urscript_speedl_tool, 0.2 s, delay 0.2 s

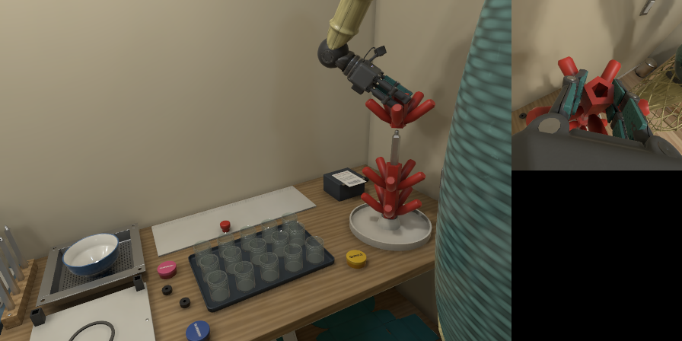R 381 247 923, 74 58 -35, -44 1 -90, 42. Camera 673, -4 42 91, 100 9 0

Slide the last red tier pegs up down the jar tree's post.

speedl(in_tool([-0.045, 0.002, 0.034, 0.00, 0.00, 0.00]), a=5)
rq_move(188)
